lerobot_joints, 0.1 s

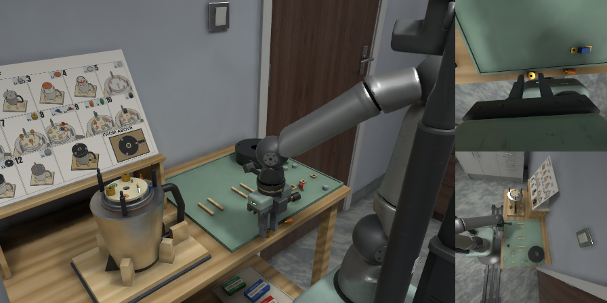R joints -48 -13 -12 140 -3 53 36, 256 148 26, -1 0 -100, 3 -100 0, 29. Torso joints 309. Base. Camera -248 683 620, 70 -56 -45, -62 -78 0
{"j1.pos": -47.6, "j2.pos": -12.9, "j3.pos": -11.9, "j4.pos": 140.0, "j5.pos": -2.9, "j6.pos": 52.8, "j7.pos": 36.3, "grip.pos": 27, "t1.pos": 309.1, "forward.pos": 0.0, "left.pos": 0.0, "turn_left.pos": 0.0}

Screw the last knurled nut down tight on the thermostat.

{"j1.pos": -47.5, "j2.pos": -12.6, "j3.pos": -11.9, "j4.pos": 140.5, "j5.pos": -2.9, "j6.pos": 51.9, "j7.pos": 36.2, "grip.pos": 27, "t1.pos": 309.1, "forward.pos": 0.0, "left.pos": 0.2, "turn_left.pos": 0.0}
